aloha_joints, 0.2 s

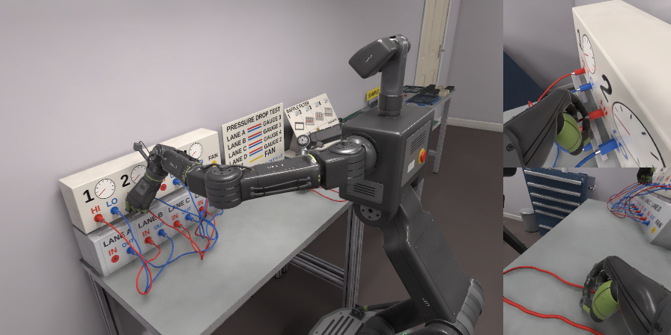R joints 65 43 -87 80 122 -70 -54, 400 -153 4, -45 3 -89, 6 100 0, 0, tips 18 38 107, 20 52 108, 7 44 66, -10 40 58, -21 40 52. L joints 88 60 -87 69 60 -73 117, 617 515 172, 47 -22 -85, 1 -97 26, 0, tips 17 -40 104, 19 -55 108, 7 -45 62, -10 -43 56, -22 -42 51. Torso joints 426. Base. Camera -333 972 738, 62 -66 -42, -74 -66 -6
[1.530, 1.040, -1.514, 1.207, 1.041, -1.279, 2.042, 0.00, 0.017, -0.040, 0.104, 0.019, -0.055, 0.108, 0.007, -0.045, 0.062, -0.010, -0.043, 0.056, -0.022, -0.042, 0.051, 1.141, 0.758, -1.523, 1.397, 2.121, -1.226, -0.951, 0.00, 0.018, 0.038, 0.107, 0.020, 0.052, 0.108, 0.007, 0.044, 0.066, -0.010, 0.040, 0.058, -0.021, 0.040, 0.052, 0.426, 0.000, 0.000, 0.000]

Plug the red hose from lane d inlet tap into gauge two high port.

[1.530, 1.044, -1.514, 1.214, 1.039, -1.281, 2.045, 0.00, 0.019, -0.050, 0.099, 0.022, -0.043, 0.100, 0.007, -0.045, 0.062, -0.010, -0.043, 0.055, -0.022, -0.042, 0.051, 1.141, 0.759, -1.523, 1.397, 2.121, -1.226, -0.951, 0.00, 0.018, 0.045, 0.103, 0.020, 0.046, 0.104, 0.007, 0.044, 0.063, -0.010, 0.041, 0.057, -0.021, 0.041, 0.051, 0.426, 0.000, 0.000, 0.000]
